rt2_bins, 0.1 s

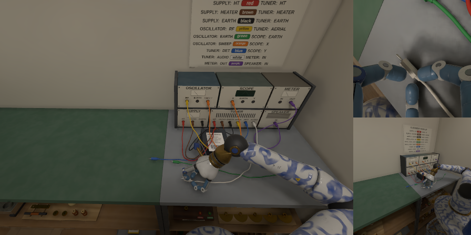R 371 105 13, -3 56 -83, 4 -83 -56, 18, tips 0 -17 132, 15 8 133, -15 8 132. Base. Head 1 39. Camera 26 153 621, 78 2 -63, 2 -100 0

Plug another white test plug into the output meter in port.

0 128 128 125 128 128 128 222 128 128 128 128 128 128 128 128 128 128 128 128 128 128
